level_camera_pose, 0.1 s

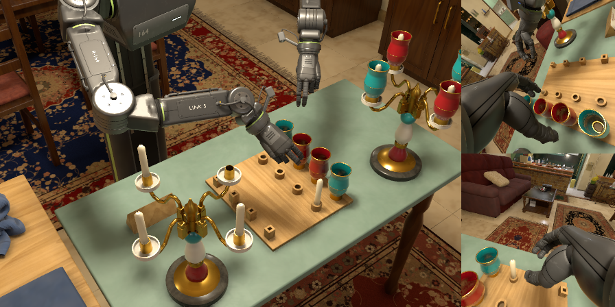R 153 867 964, 48 84 26, 50 -2 -87, 30, tips 13 18 104, 20 61 105, 5 60 105, -8 34 55, -18 32 50. L 194 838 1181, 0 100 0, 9 0 100, 68, tips 13 1 105, 20 -79 106, 5 -79 105, -8 -33 56, -18 -33 50. Base. Camera 1090, 0 67 74, 100 1 0
R538717491548584526550498413030t500500500i500500500m500500500r500500500l500500500 L548709545500600500509500600068t500500500i500500500m500500500r500500500l500500500 B500500500

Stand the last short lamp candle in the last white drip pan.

R553726491552583521539499408030 L548709545500600500509500600069l500500499
